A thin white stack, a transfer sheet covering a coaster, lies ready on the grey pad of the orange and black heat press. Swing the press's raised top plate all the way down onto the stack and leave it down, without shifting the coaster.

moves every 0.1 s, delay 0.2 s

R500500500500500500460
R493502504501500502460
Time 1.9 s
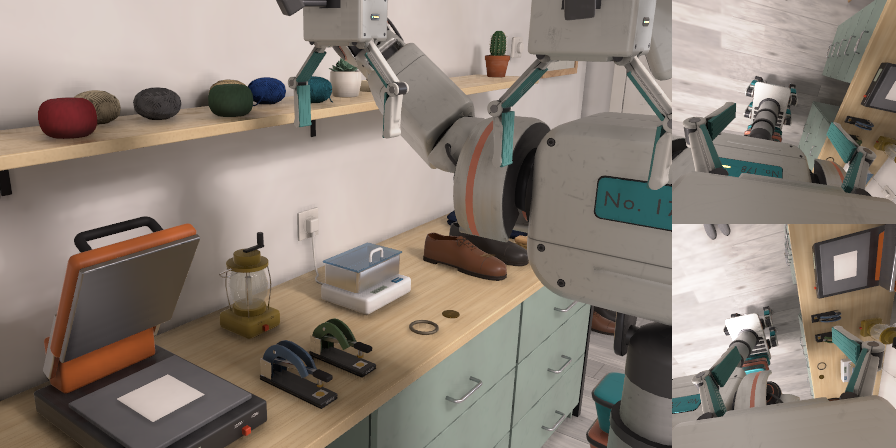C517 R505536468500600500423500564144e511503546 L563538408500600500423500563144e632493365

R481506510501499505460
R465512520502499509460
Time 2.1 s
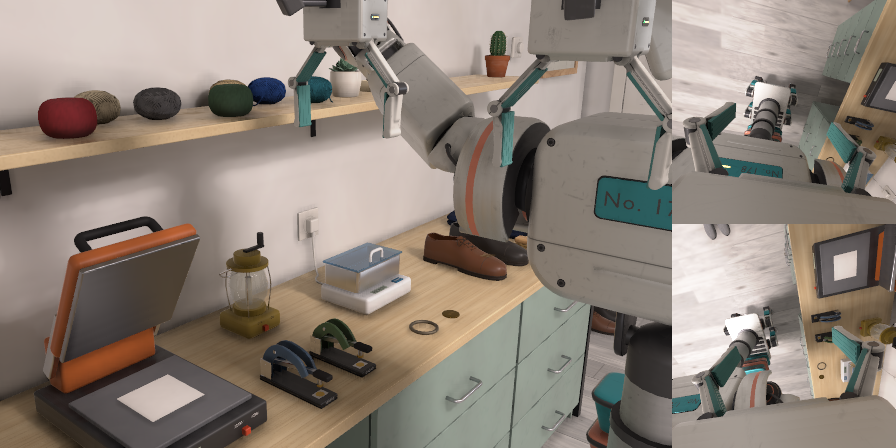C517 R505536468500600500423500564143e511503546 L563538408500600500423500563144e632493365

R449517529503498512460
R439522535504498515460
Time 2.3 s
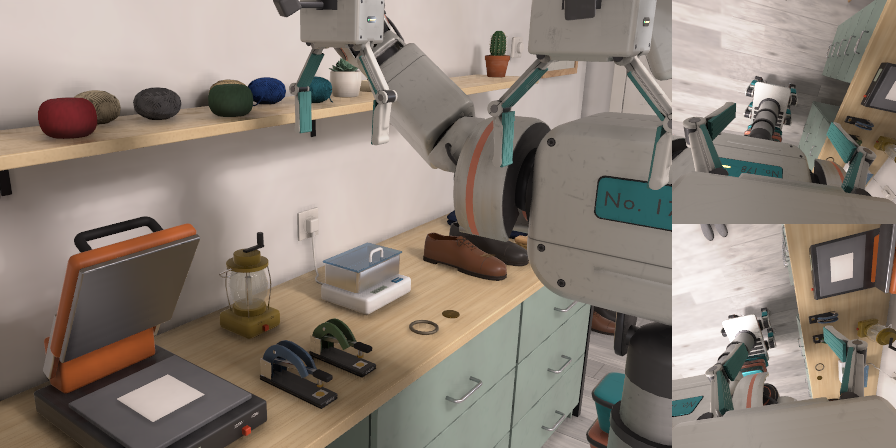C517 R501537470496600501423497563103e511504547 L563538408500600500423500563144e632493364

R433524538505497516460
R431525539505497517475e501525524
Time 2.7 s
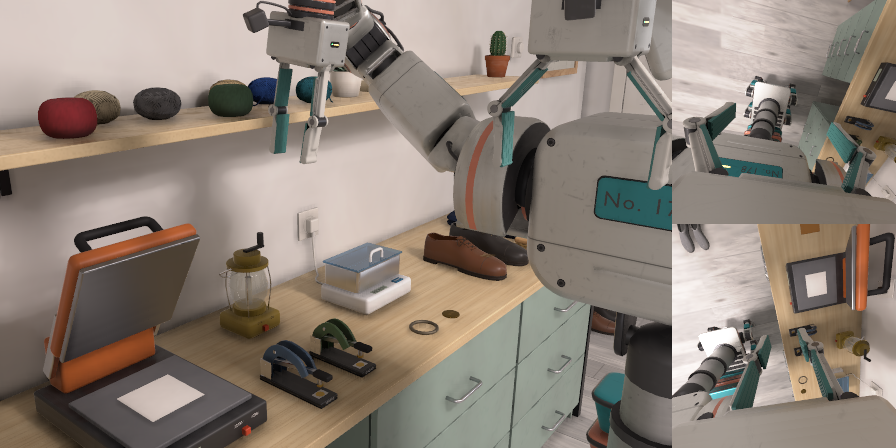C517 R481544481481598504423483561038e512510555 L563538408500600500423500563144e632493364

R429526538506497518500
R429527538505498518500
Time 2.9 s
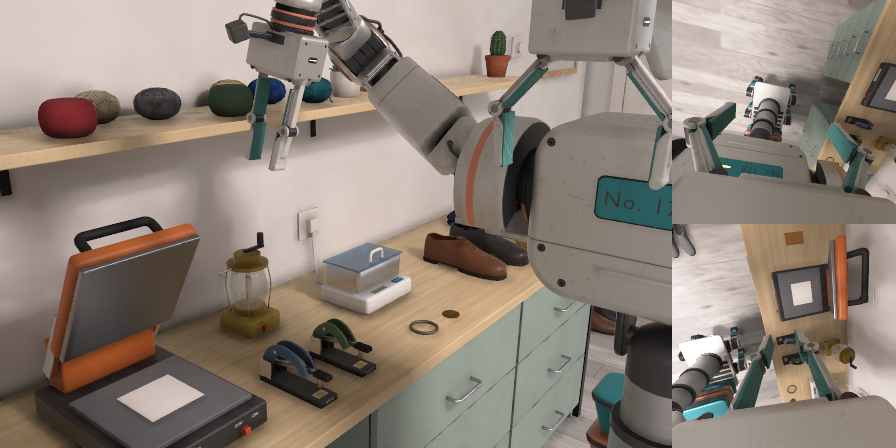C517 R471548487473596506423475559038e512515558 L563538408500600500423500563144e632493364

R430527537505498518500
R430529537505498518500
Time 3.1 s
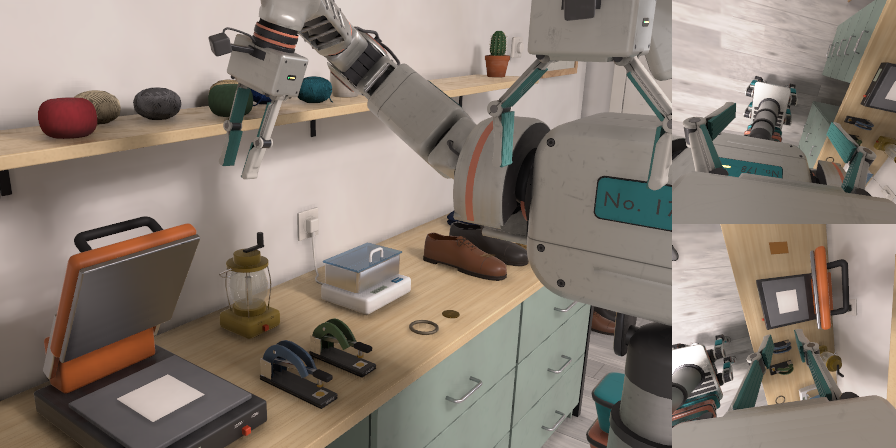C517 R460552493464593508425467557038e512520562 L563538408500600500423500563144e632493364

R430530535506497518500
R431532534506497517500
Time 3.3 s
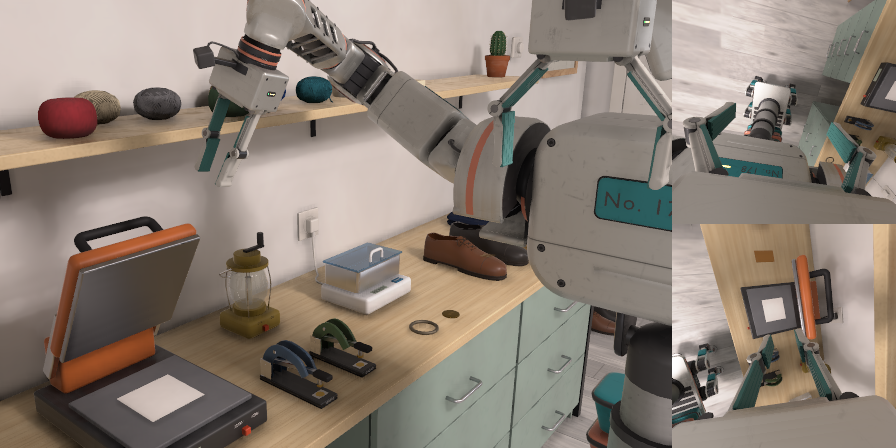C517 R449556498456589509428459556038e511525565 L563538408500600500423500563144e632493364

R431533532506497517500
R435534530505498517500
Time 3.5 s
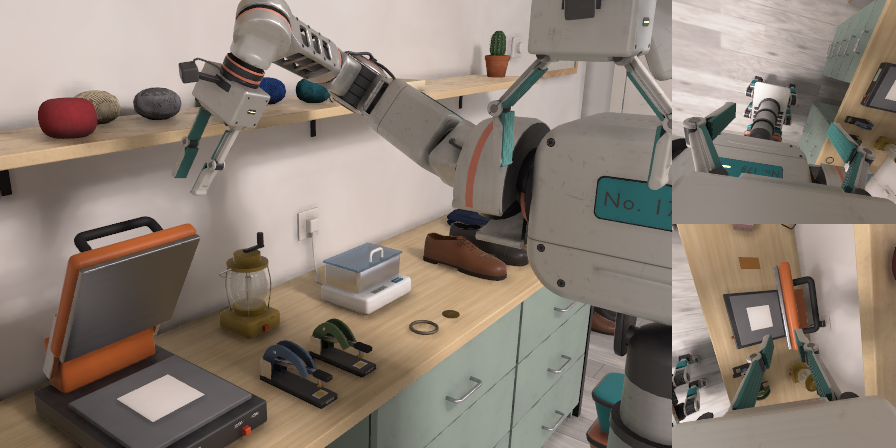C517 R438561504448585511431451553038e511530567 L563538408500600500423500563144e632493364

R440534526505498517500
R451531519504498514500
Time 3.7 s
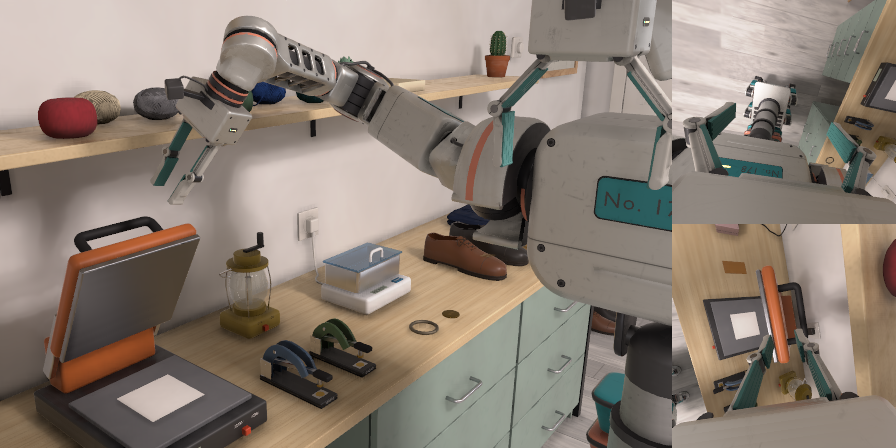C517 R428566508441580512435444551038e511534569 L563538408500600500423500563144e632493364

R462526513503498511500
R475518508502499508500
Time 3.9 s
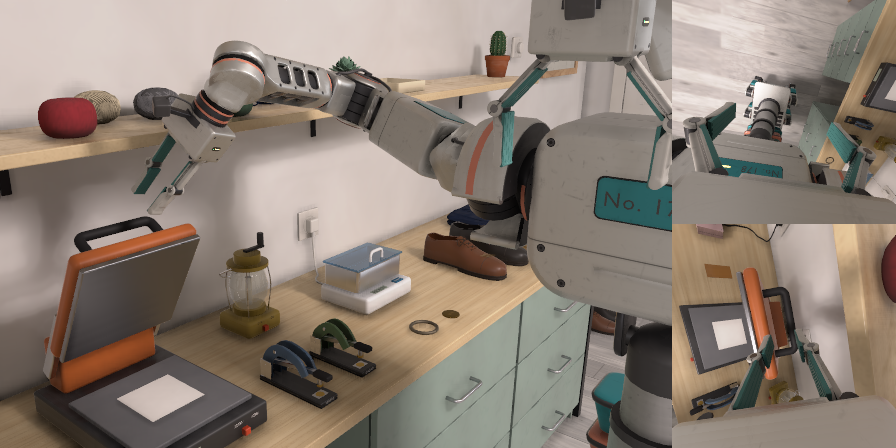C517 R419571512435575513439438549038e512537570 L563538408500600500423500563144e632493364

R486511504501499505500
R494505502
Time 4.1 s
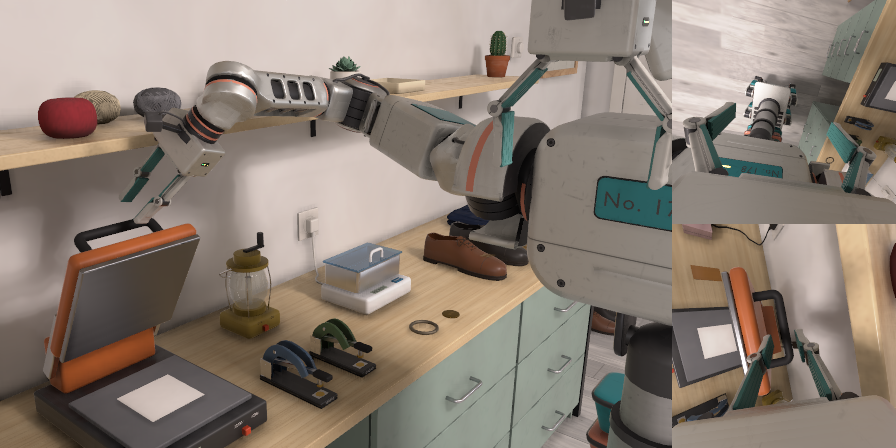C517 R414575513431571514441435548038e511539570 L563538408500600500423500563144e632493364

hold
hold
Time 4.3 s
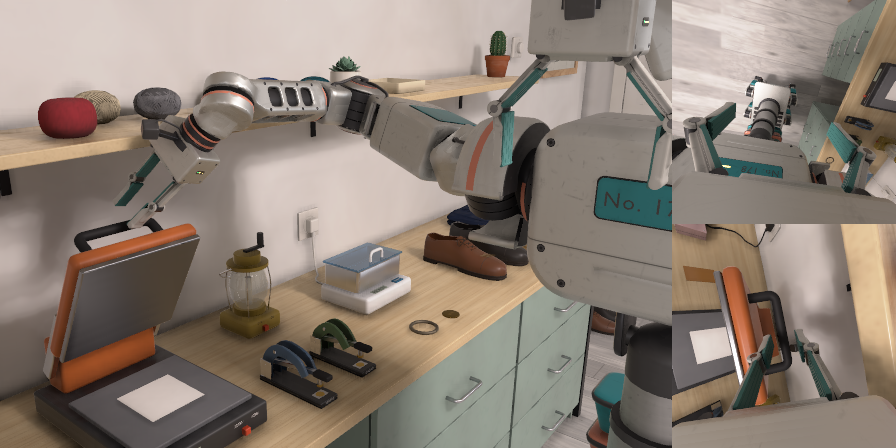C517 R413576514430570514442433547038e511539570 L563538408500600500423500563144e632493364

hold
R491509501
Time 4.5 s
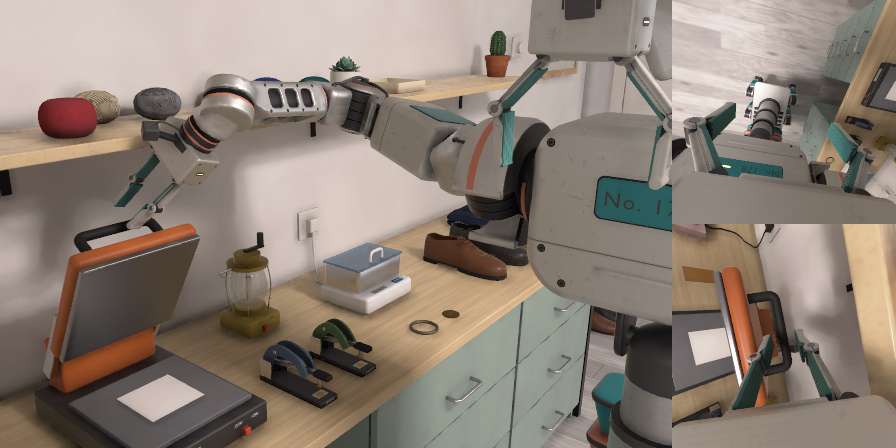C517 R413576514430570514443433547038e511539571 L563538408500600500423500563144e632493365

R482517502
R476523503
R476524503
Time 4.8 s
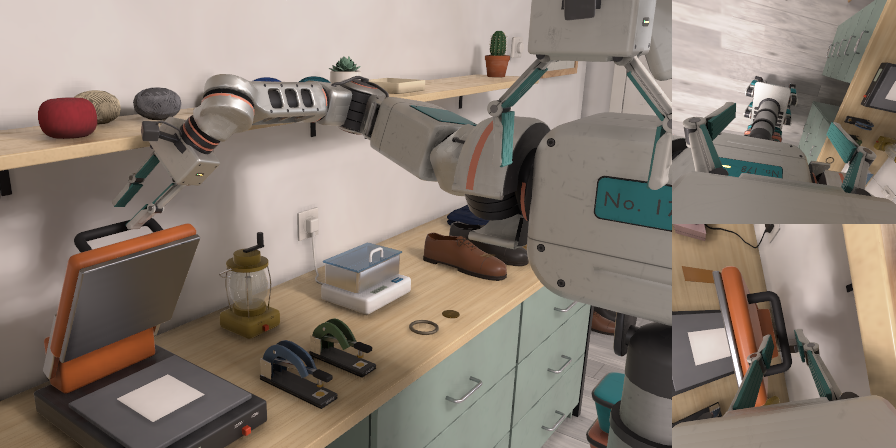C517 R412577514430570513443433547038e511540570 L563538408500600500423500563144e632493365

R482519503
R489513502
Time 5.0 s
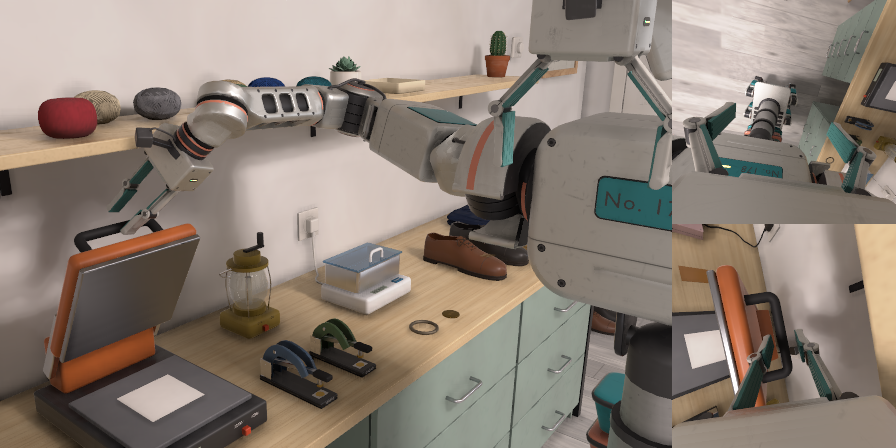C517 R408581515430570514443433547038e509542569 L563538408500600500423500563144e632493365

hold
R497503500
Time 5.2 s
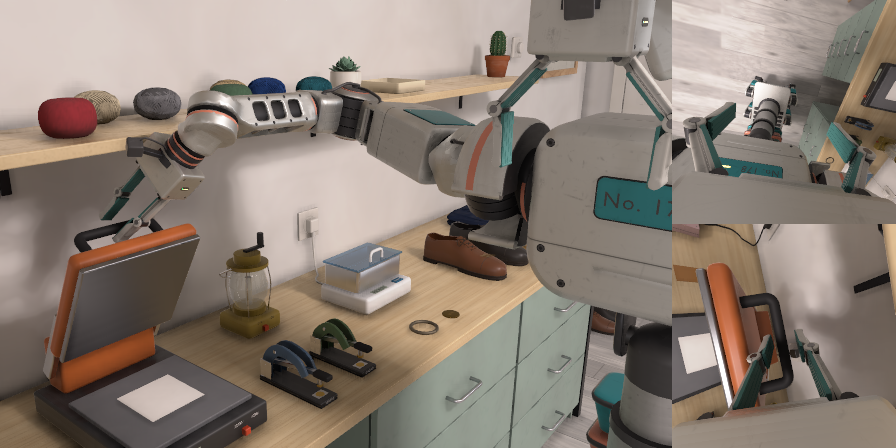C517 R405584515430570514442433547038e508543568 L563538408500600500423500563144e632493365

R499502500
R500501500500500500462
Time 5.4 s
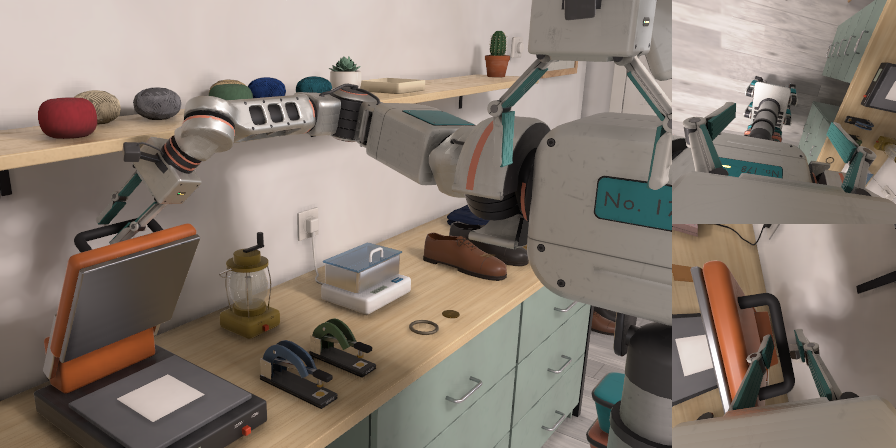C517 R404585515430570514443433547038e507543568 L563538408500600500423500563144e632493365

hold
R500500500
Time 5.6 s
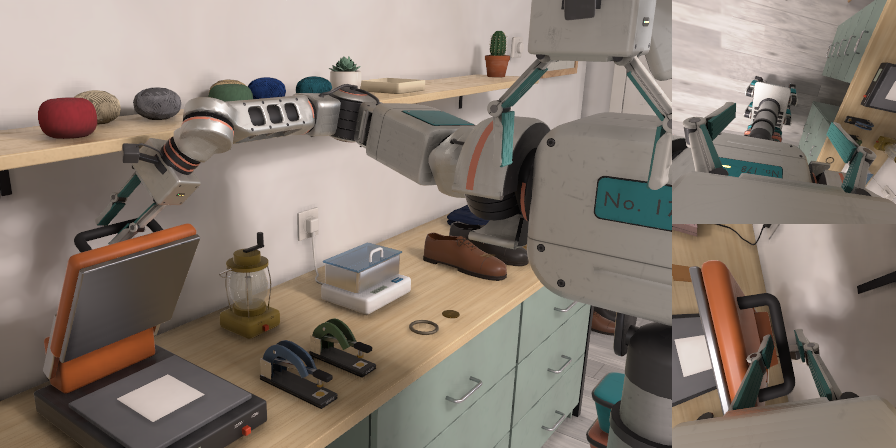C517 R404585515430570514443433547038e507543568 L563538408500600500423500563144e632493365

hold
hold
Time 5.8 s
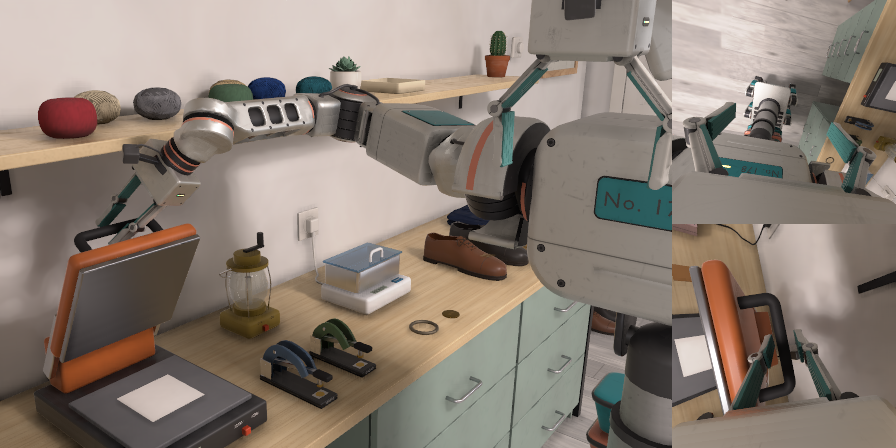C517 R404586515430570513442433547018e507543568 L563538408500600500423500563144e632493365

hold
R500498500
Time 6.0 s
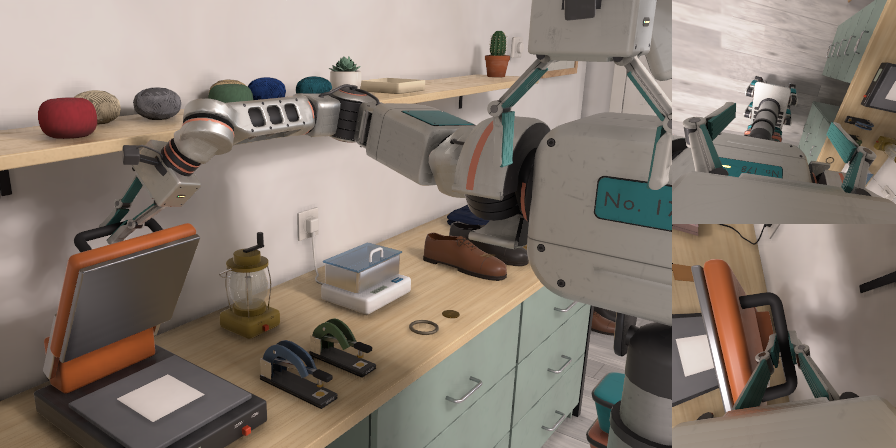C517 R404586515430570513442433547017e507543568 L563538408500600500423500563144e632493365

R508503493499500499500
R518509484497500497500
R532520473495499494500
R543530463492499490500
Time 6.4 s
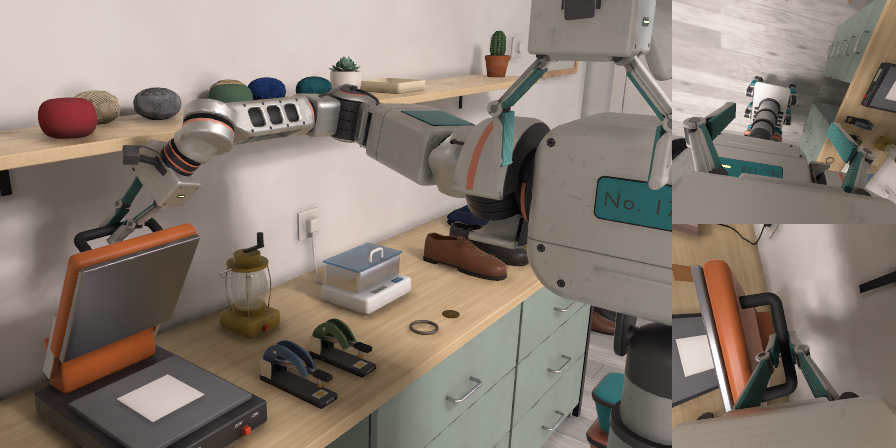C517 R405586515430570513443433548017e507543568 L563538408500600500423500563144e632493365

R547540460491499488500
R546548460490500487500
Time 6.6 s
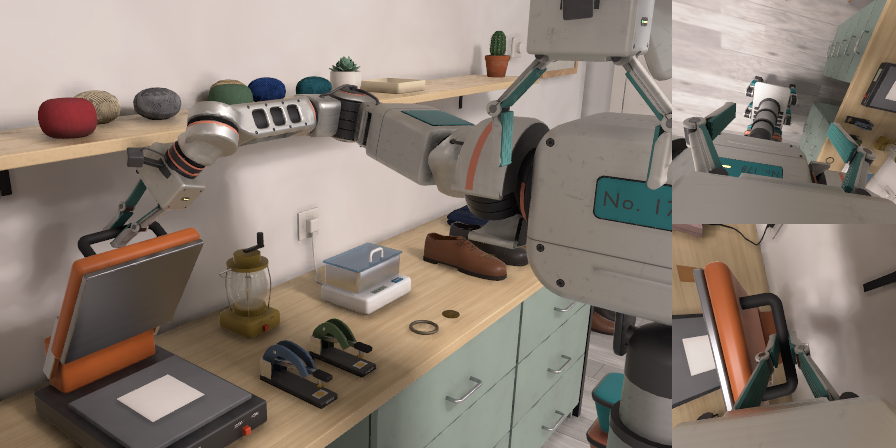C517 R410588511431572512441436549017e508543568 L563538408500600500423500563144e632493365

R544554462491499487500
R540557464492499488500e491518496
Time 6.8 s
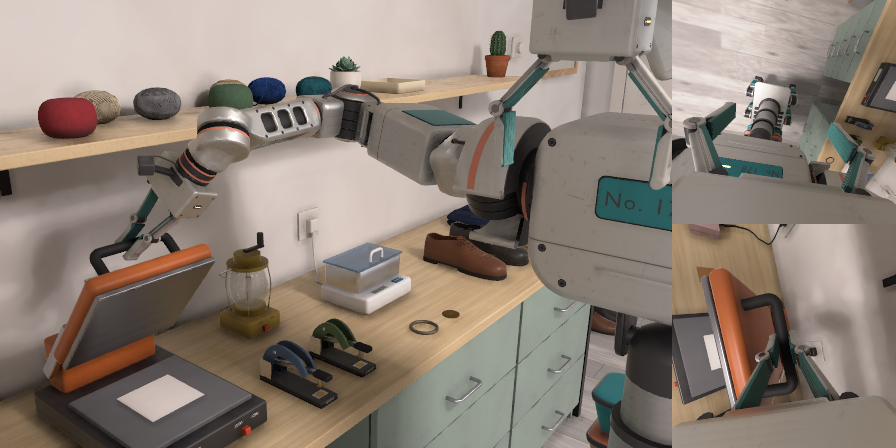C517 R417594505435576508438441552017e507543568 L563538408500600500423500563144e632493365

R533555470493499489500e491526497
R525549476494499490500e492533499
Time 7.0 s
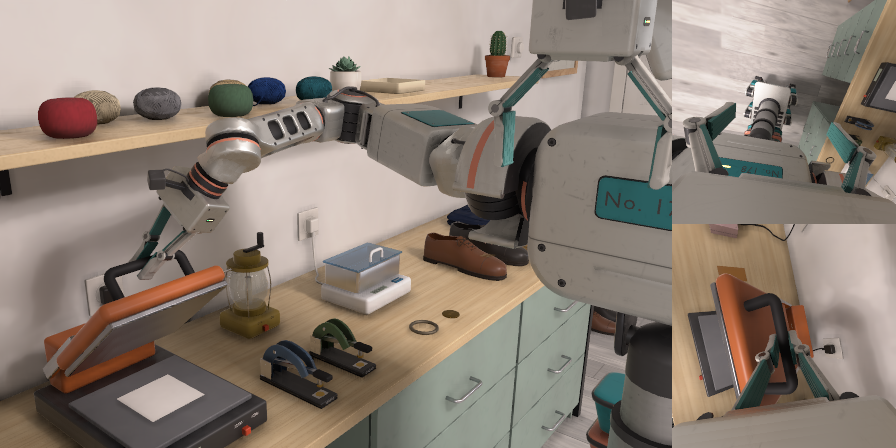C517 R423601499439579504435447555017e507545568 L563538408500600500423500563144e632493365

R519543482494499491500e493536498
R516541484495500492500e494537499
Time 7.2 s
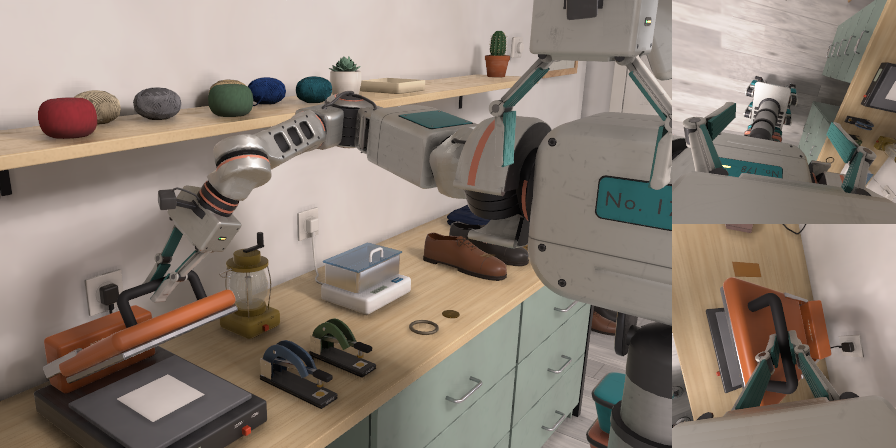C517 R429609495443582501432453557017e506550568 L563538408500600500423500563144e632493364

R513541486496500492500e495538498 Le500500500
R512542487496499493500e496538497 Le501500500
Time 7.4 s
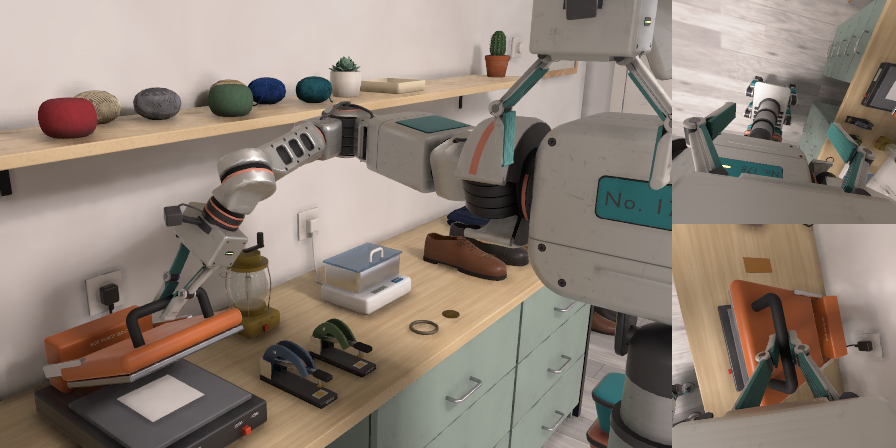C517 R432615492447585498431457558017e505555568 L563538408500600500423500563144e632492364

R511542487496499493500e498537496
R509544488495499493500e500535497
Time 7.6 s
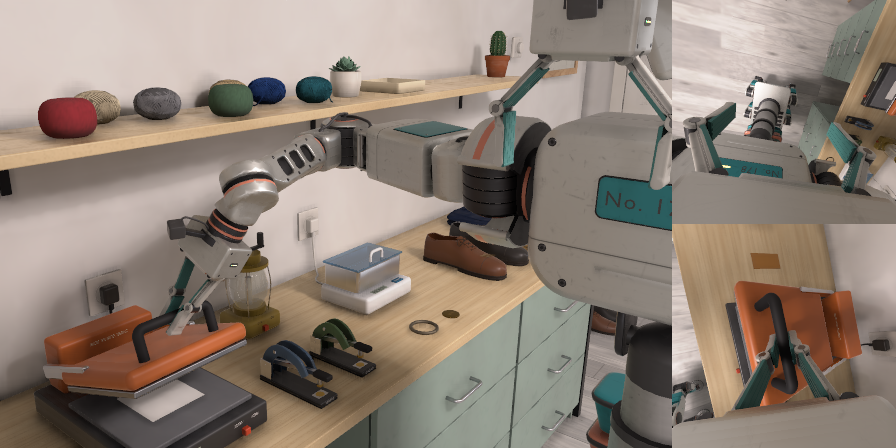C517 R434621490449586496429461559017e505561568 L563538408500600500423500563144e632493364

R508545489495499492500e500536495
R506542490496499493500e500531495
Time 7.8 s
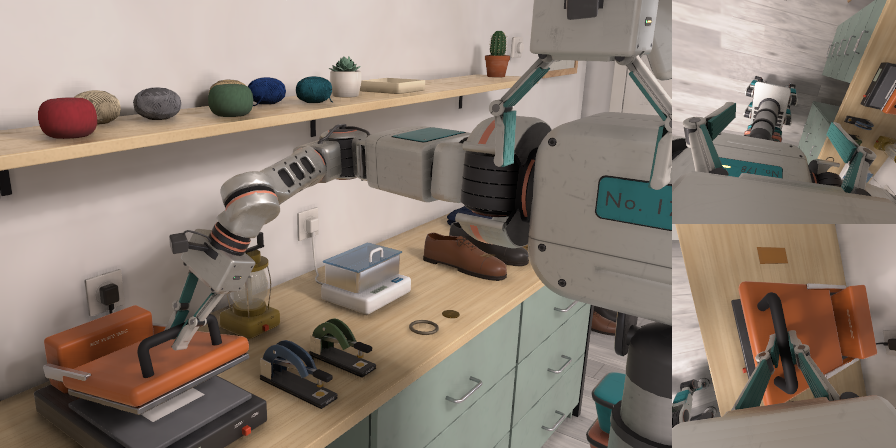C517 R436627488452587494428465560017e505566568 L563537408500600500423500563144e632492364

R504536492497499494500e501525497
R501526494498499496500e500516497
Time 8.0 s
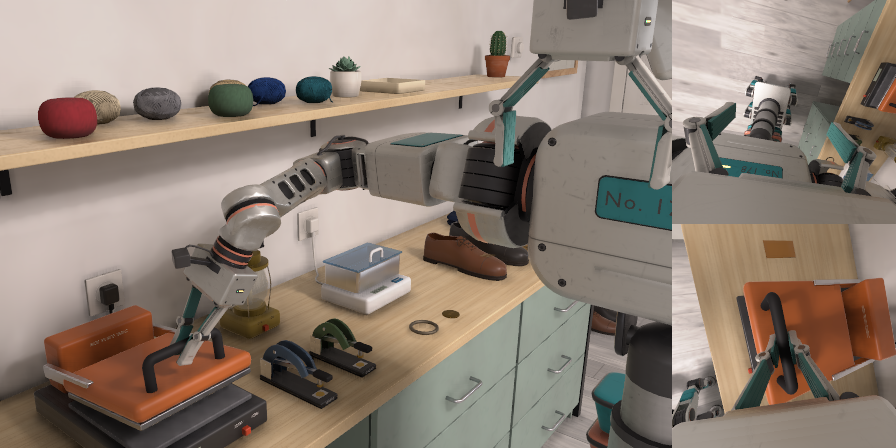C517 R438633487455589492427469561017e505572568 L563537408500600500423500563144e632492365

R499515496
hold
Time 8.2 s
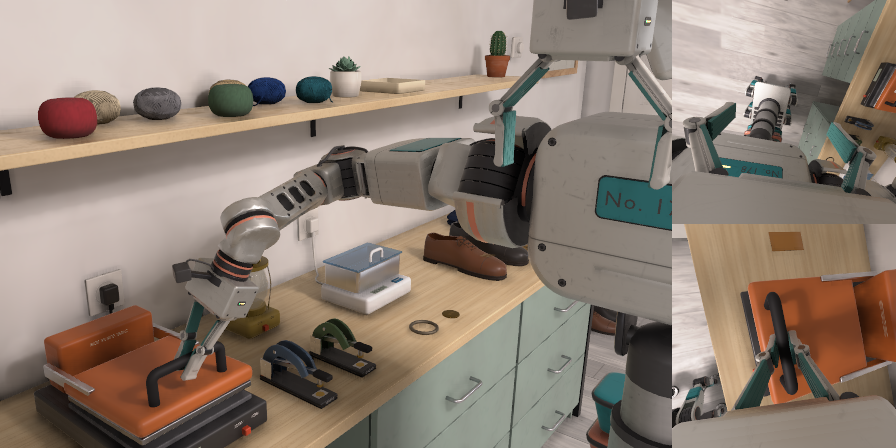C517 R439639486458590490426472561017e506575567 L563538408500600500423500563144e632492365

hold
hold
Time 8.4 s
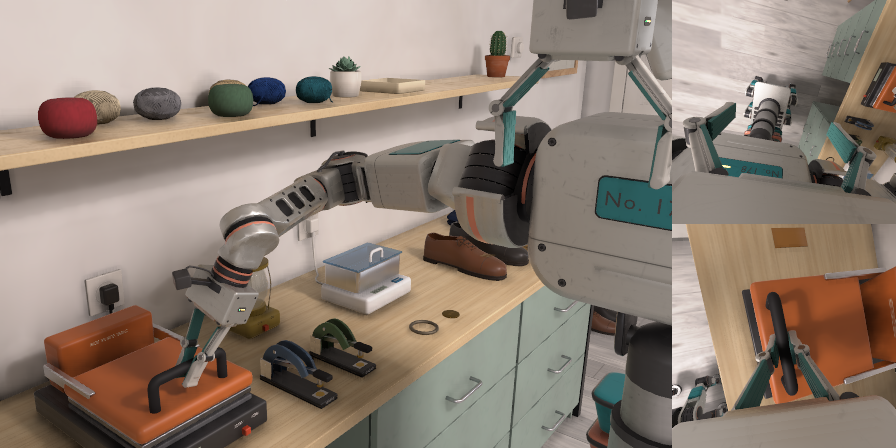C517 R439639486458590489426473561016e506576567 L564537409500600500423500563144e632492365

hold
R499505498500500498520
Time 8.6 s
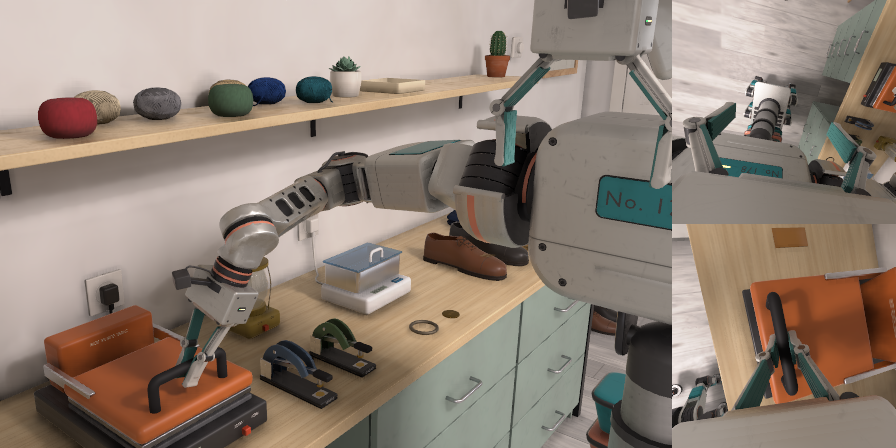C517 R439639486458590489426473561016e506576567 L563537409500600500423500563144e632492365

R499503499500500498526
R499502500
R499497501500500500500
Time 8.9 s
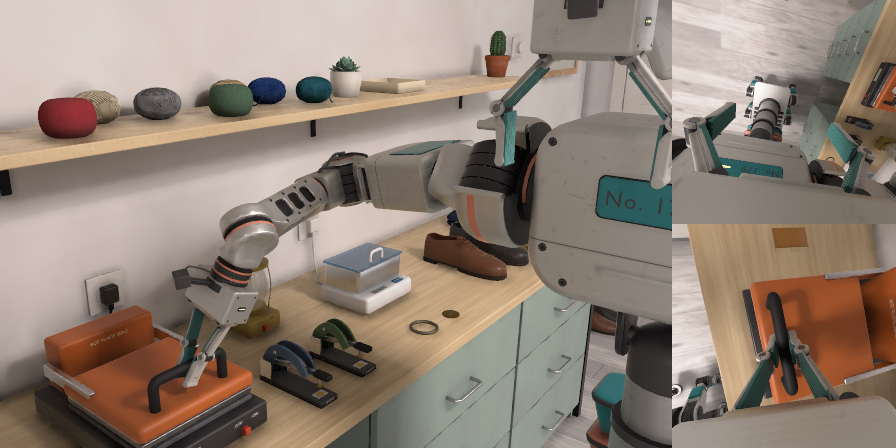C517 R439639486459590489426473561020e506576567 L563538409500600500423500563144e632492365

hold
R502496501
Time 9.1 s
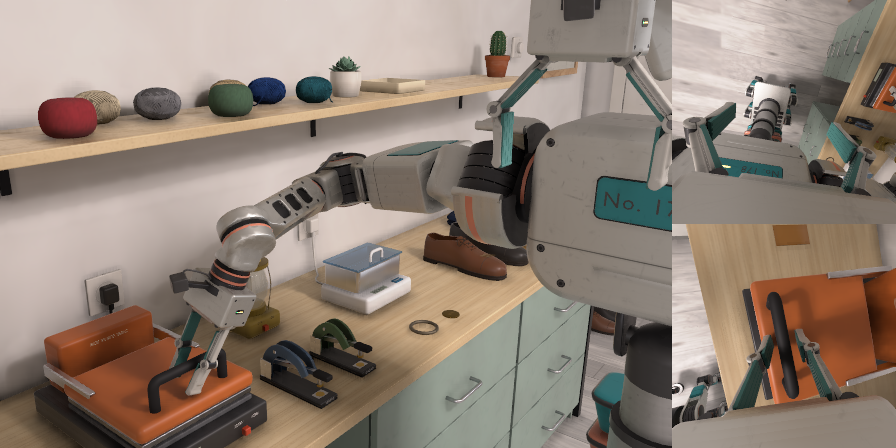C517 R439640486460591489425474561042e506576567 L562538408500600500423500563144e632492365

R506486501
R512471503
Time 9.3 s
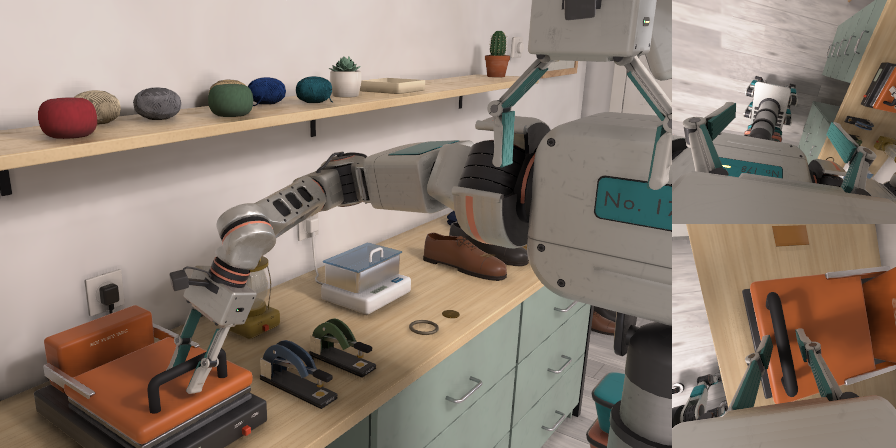C517 R439639486459591489425474561042e506576567 L563537409500600500423500563144e632492365

R519452505
R523439506500500500540e509498508
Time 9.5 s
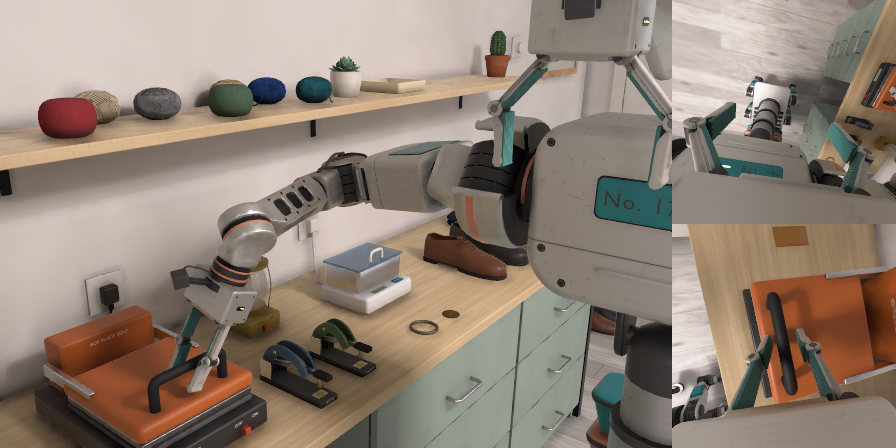C517 R440638486459591489425474561042e507576568 L563538408500600500423500563144e632492365

R524431506500500500540e505497504
R522428506500500499540e500494501
